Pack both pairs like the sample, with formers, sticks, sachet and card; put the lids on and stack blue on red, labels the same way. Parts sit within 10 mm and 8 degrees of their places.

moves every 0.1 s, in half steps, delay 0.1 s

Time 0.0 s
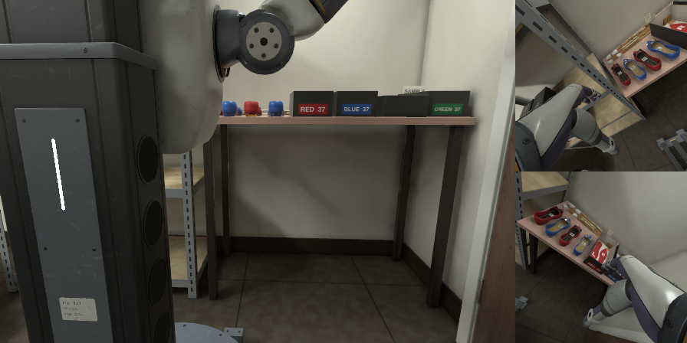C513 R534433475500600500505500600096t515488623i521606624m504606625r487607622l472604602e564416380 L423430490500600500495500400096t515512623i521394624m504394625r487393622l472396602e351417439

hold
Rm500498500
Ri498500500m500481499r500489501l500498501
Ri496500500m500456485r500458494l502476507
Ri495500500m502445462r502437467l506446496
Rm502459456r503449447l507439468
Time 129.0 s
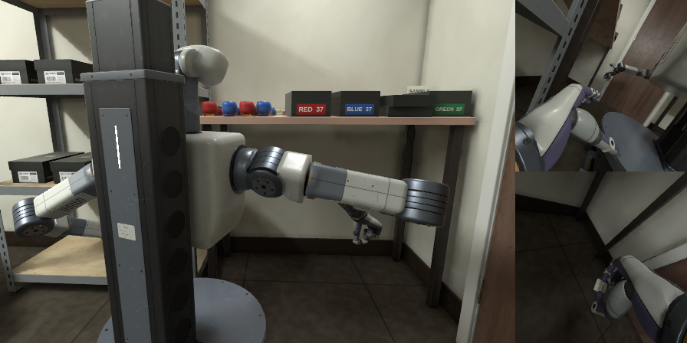C513 R594621493500600500585500553011t517529606i518565608m506545565r490542557l478541552e589551400 L402621497563524426423534445096t515512623i521394624m504394625r487393622l472396602e330582454

R500452500e500452500 L500452500e498452499
R500454500e500454500 L500454500e500454500
R500456500e500456500 L500454500e500454500
R500456500e500456500 L500456500e501456498
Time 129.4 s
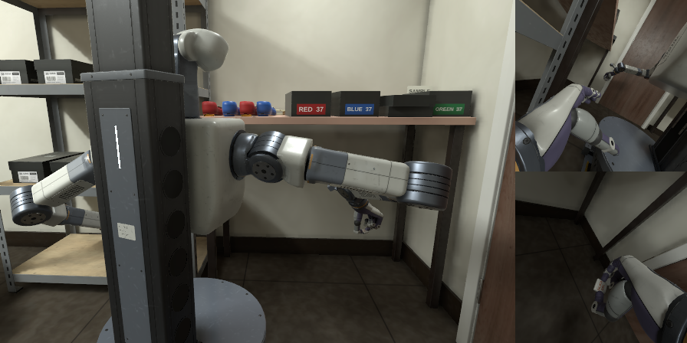C513 R594611493500600500585500553011t517529606i518565608m506545565r490542557l478541552e589542400 L402612497563524426423534445096t515512623i521394624m504394625r487393622l472396602e330572455

R500454500t501503499e500454500 L500456500e501456498
R500452500e501452498 L500452500e500454500
R500456500e500456500 L500456500e500454500
R500454500e500454500 L500454500e500454500
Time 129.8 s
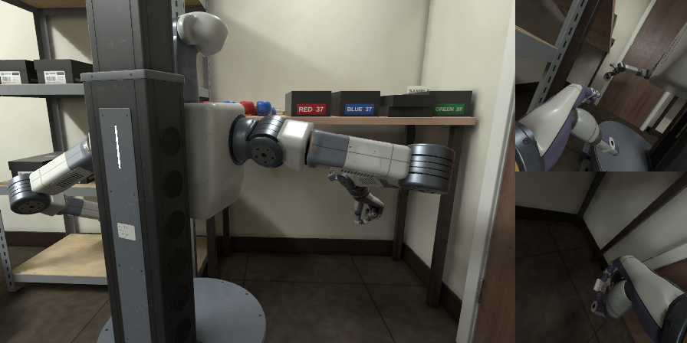C513 R594602493500600500585500553011t518529606i518565608m506545565r490542557l478541552e589533400 L402603497563524426423534445096t515512623i521394624m504394625r487393622l472396602e330563454

R500456500e500454500 L500456500e500456500
R500454500e500454500 L500454500e498454499
R500458500e500458500 L500458500e500456500
R500458500e500456500 L500458500e500456500
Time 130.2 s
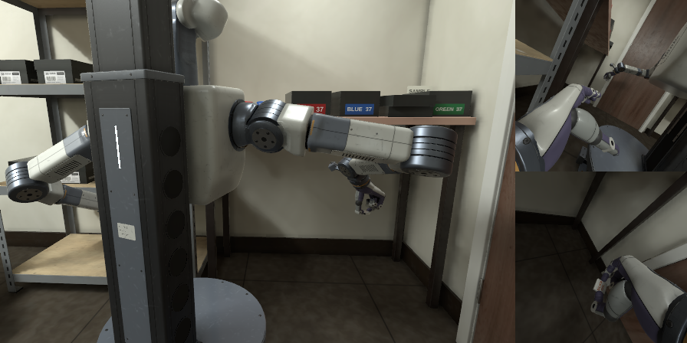C513 R594593493500600500585500553011t518528606i518565608m506545565r490542557l478541552e589523400 L402593497563524426423534445096t515512623i521394624m504394625r487393622l472396602e330554454

R500458500e500456500 L500458500e500456500
R500454500e500454497 L500454500e498454499
R500454500e500456497 L500454500e500454500
R500456500e500456500 L500456500e501456498
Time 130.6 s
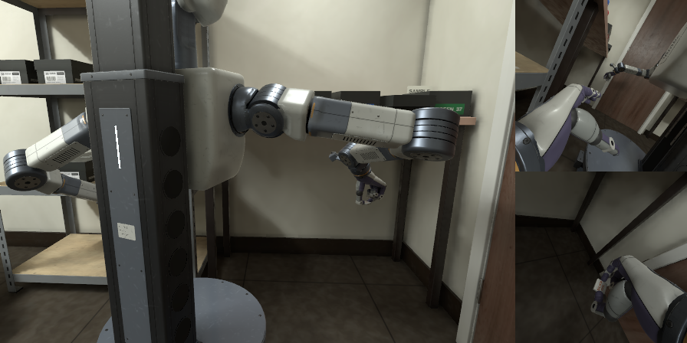C513 R594584493500600500585500553011t518528606i518565608m506545565r490542557l478541552e589515400 L402585497563524426423534445096t515512623i521394624m504394625r487393622l472396602e330545455

R500454500e500454500 L500454500e501456498
R500452500e500452500 L500452500e498454499
R500456500e500456500 L500458500e500456500
R500458500e500456500 L500458500e500456500
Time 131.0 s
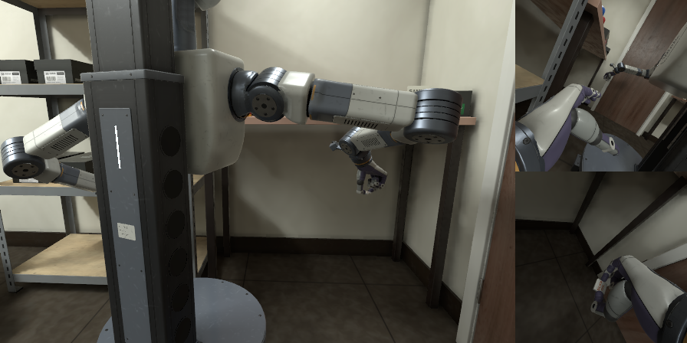C513 R594575493500600500585500553011t518528606i518565608m506545565r490542557l478541552e589505400 L402575497563524426423534445096t515512623i521394624m504394625r487393622l472396602e330536454

R500458500e500458500 L500458500e500456500
R500460500e500458500 L500460500e500458500
R500468500e500462500 L500466500e502462501
R500474500e499468502 L500474500e503468502
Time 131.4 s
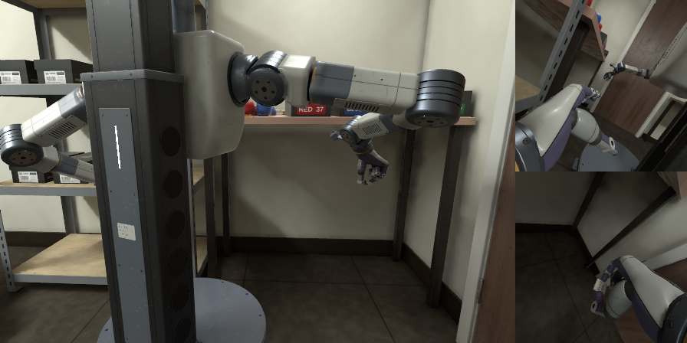C513 R594567493500600500585500553011t518528606i518565608m506545565r490542557l478541552e589497400 L402567497563524426423534445096t515512623i521394624m504394625r487393622l472396602e330527455

R500482500e500478500 L500482500e502478501
R500488500 L500490500e500488500
L500494500
hold
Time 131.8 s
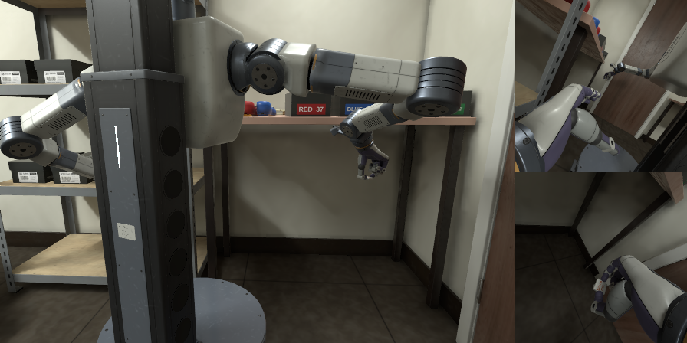C513 R594563493500600500585500553011t518528606i518565608m506545565r490542557l478541552e589492400 L402563497563524426423534445096t515512623i521394624m504394625r487393622l472396602e330523455

R500500500
hold
hold
R503468500 L532500496500496500500
R506434499 L565500492500492500500
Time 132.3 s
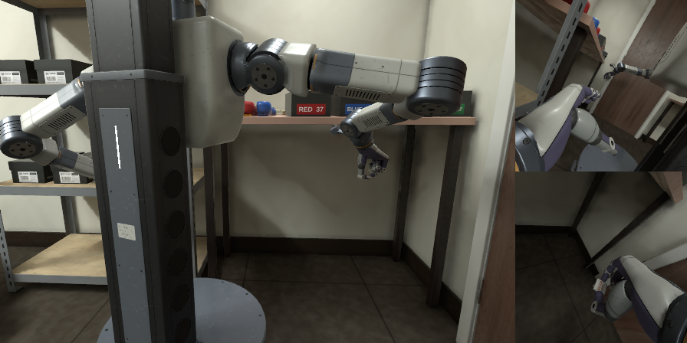C513 R594562493500600500585500553011t518528606i518565608m506545565r490542557l478541552e589492400 L402563497563524426423534445096t515512623i521394624m504394625r487393622l472396602e330522455

R510404497 L600500487500488500500
R508394496500502500500 L616500485500484500500e528534478
R510386497 L628500483500484500500
R508386499500504500500 L621500485500484500500
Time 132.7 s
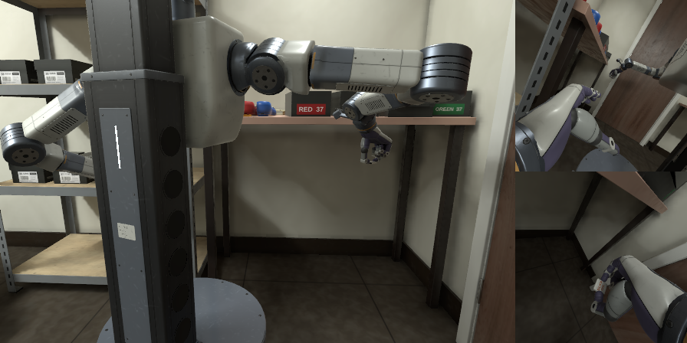C513 R596546492500600500585500552011t518528606i518565608m506545565r490542557l478541552e589485397 L420563495568523431427534440096t515512623i521394624m504394625r487393622l472396602e334528451

R508388499 L599500489503486500500
R510388497500502500500 L569498493502490501500
R511388498500502500500 L538498495500494500500
R510392497
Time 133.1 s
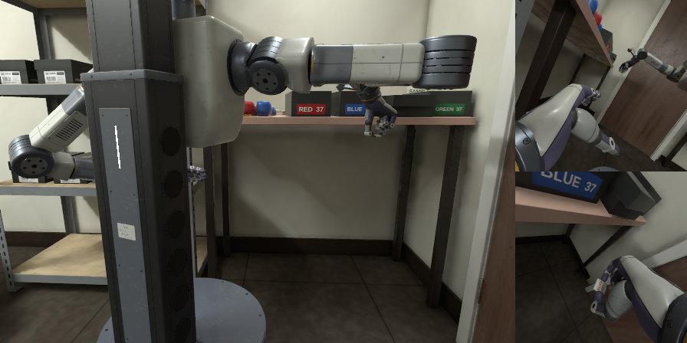C513 R598523492500600500586500551011t518528606i518565608m506545565r490542557l478541552e589481396 L441563493574524437433534434096t515512623i521394624m504394625r487393622l472396602e341536448

R508412499500502500500
R506436499
R503466500
R500488500
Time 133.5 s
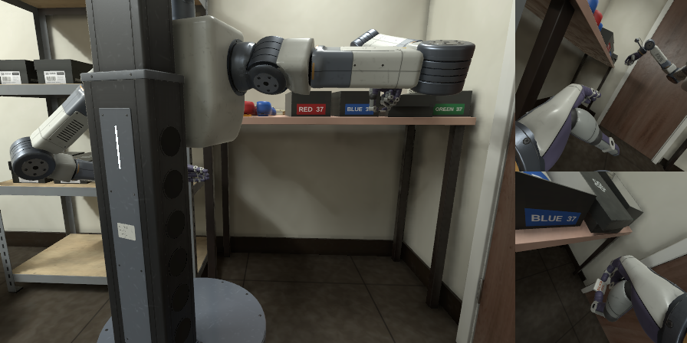C513 R599505491501600500587499550011t518528606i518565608m506545565r490542557l478541552e590482400 L442563492575523438434534433096t515512623i521394624m504394625r487393622l472396602e342536448

hold
hold
R500500500
R500494500e500492500 L500494500e497490505
R500482500e500482500 L500482500e497478505
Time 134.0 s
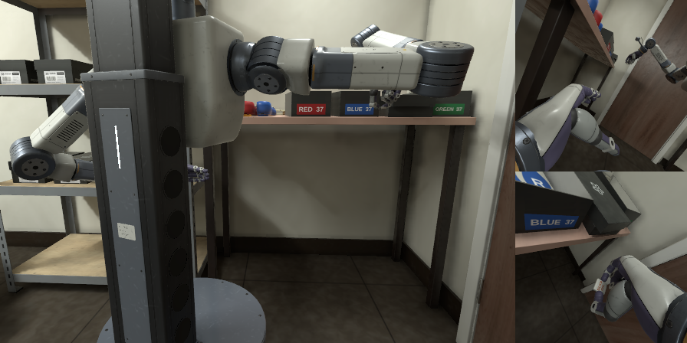C513 R599504491501600500587499550011t518528606i518565608m506545565r490542557l478541552e590483401 L442563492575523438434534433096t515512623i521394624m504394625r487393622l472396602e342536448

R500468500e500466500 L500468500e499466502
R500456500e500458503 L500456500e498458499
R500446500e501458506 L500446500e496452499
R500444500e501458506 L500446500e496452499
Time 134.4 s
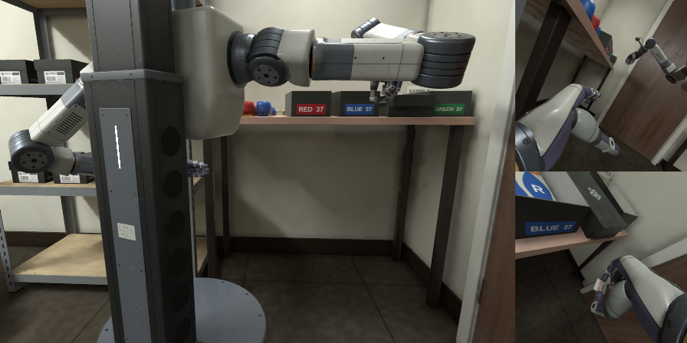C513 R599498491501600500587499550011t518528606i518565608m506545565r490542557l478541552e590477401 L442557492575523438434534433096t515512623i521394624m504394625r487393622l472396602e341530448

R500452500e500458503 L500452500e498454499
R500456500e500456500 L500456500e501456498
R500458500e500456500 L500456500e501456498
R500456500e500454500 L500456500e500456500
